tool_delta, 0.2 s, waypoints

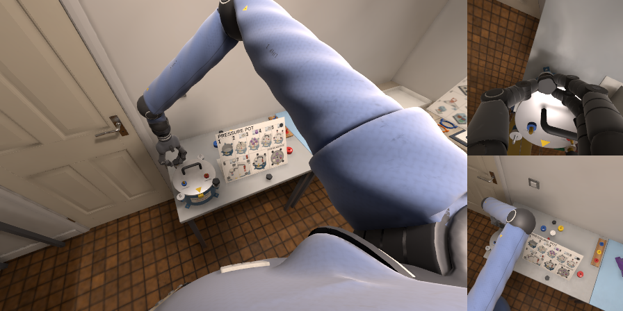R -310 732 560, 0 100 0, 77 0 64, 24, tips 0 -23 175, 15 23 177, -15 23 177. Base. Head -19 50. Camera 899, 0 77 63, 100 0 0

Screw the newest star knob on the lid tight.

R501500500500500522484t500525489i500479492m500479492 B500500500 E500500
